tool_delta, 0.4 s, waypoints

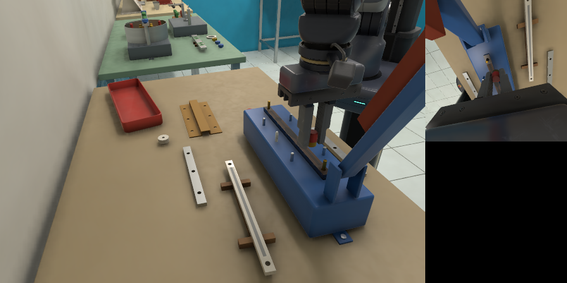R 150 263 414, 0 100 0, -97 0 -22, 17. Base. Camera 399, -3 54 84, 100 5 0

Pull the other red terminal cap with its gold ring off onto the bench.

R373579501500500500483 B500500500
